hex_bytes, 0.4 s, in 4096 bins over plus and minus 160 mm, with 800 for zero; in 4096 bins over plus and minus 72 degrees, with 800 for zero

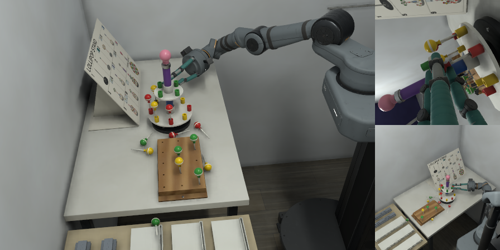R -106 783 1216, -63 5 -77, -18 96 21, 24. Base. Camera 906, -3 63 78, 100 4 0

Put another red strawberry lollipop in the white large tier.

7F680E7FE7F48057F9DF4800800800
